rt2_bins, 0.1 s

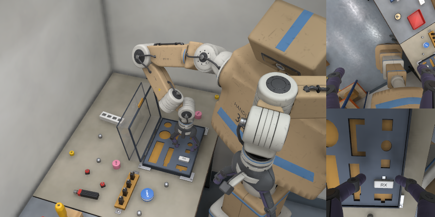R 74 -336 64, 0 0 -100, -50 87 0, 52, tips 0 -35 146, 0 34 147. L 377 143 581, 2 0 -100, 0 -100 0, 126, tips 0 75 146, 0 -74 147. Base. Camera 766 337 1275, -46 -53 -71, -75 66 -1

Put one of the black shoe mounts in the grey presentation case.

0 121 120 128 128 128 127 150 128 128 128 128 128 128 128 128 128 128 128 128 0 128 128 128 128 128 128 128 128 128
